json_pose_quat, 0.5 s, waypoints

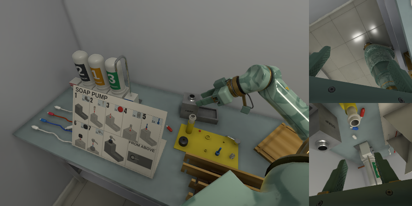R 386 -415 235, 57 39 -72, -48 87 9, 52. L 470 392 361, 0 0 -100, 0 -100 0, 110. Base. Camera 102 -39 655, 61 -34 -72, -49 -87 0
{"right": {"position": [0.386, -0.415, 0.235], "rotation": [0.349, -0.212, 0.903, 0.134], "gripper": 0.052}, "left": {"position": [0.470, 0.392, 0.361], "rotation": [0.000, -1.000, 0.000, 0.000], "gripper": 0.110}, "base": [0.000, 0.000, 0.000]}

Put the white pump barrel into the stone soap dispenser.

{"right": {"position": [0.390, -0.403, 0.203], "rotation": [0.077, -0.264, 0.961, 0.024]}, "left": {"position": [0.471, 0.392, 0.360]}}
